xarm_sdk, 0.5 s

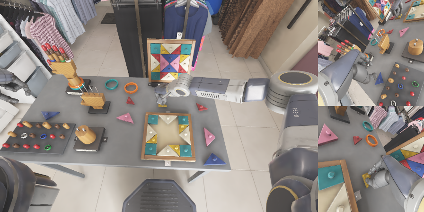R 550 10 27, 0 0 -100, 72 69 0, 4, tips 15 31 125, 16 56 126, 6 44 74, -10 40 66, -22 40 59. L 411 528 220, 0 0 -100, -82 58 0, 14, tips 15 -27 124, 15 -68 125, 7 -44 74, -10 -40 66, -21 -39 59. Base. Head 2 55. Camera 105 4 620, 57 2 -82, 3 -100 0
right.set_servo_cartesian([549.7, 10.2, 27.4, 179.7, 0.0, 133.6])
right.set_gripper_position(35)
right.move_thumb(14.9, 30.7, 124.6)
right.move_index(16.0, 55.7, 126.2)
right.move_middle(6.2, 43.7, 73.7)
right.move_ring(-10.1, 40.4, 65.9)
right.move_little(-21.6, 39.5, 59.3)
left.set_servo_cartesian([410.9, 528.0, 220.5, 179.9, -0.4, -125.2])
left.set_gripper_position(127)
left.move_thumb(14.9, -26.5, 124.3)
left.move_index(15.1, -67.9, 125.1)
left.move_middle(6.7, -43.9, 74.1)
left.move_ring(-9.8, -40.1, 65.7)
left.move_little(-20.9, -39.2, 59.3)
base.move(0.0, 0.0, 0.0)
head.move(1.9, 54.8)

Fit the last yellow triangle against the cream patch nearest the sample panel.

right.set_servo_cartesian([529.7, 8.3, 68.9, 180.0, -0.1, 133.1])
right.set_gripper_position(0)
right.move_thumb(15.8, 43.9, 121.2)
right.move_index(18.0, 43.1, 121.7)
right.move_middle(6.2, 43.8, 68.5)
right.move_ring(-10.0, 40.4, 60.3)
right.move_little(-20.3, 40.0, 55.2)
left.set_servo_cartesian([411.0, 527.9, 220.6, 179.9, -0.4, -125.2])
left.move_thumb(14.7, -26.3, 124.3)
left.move_index(14.9, -67.6, 125.1)
left.move_middle(6.6, -44.1, 73.7)
left.move_ring(-9.8, -40.0, 65.7)
left.move_little(-20.6, -39.2, 59.4)
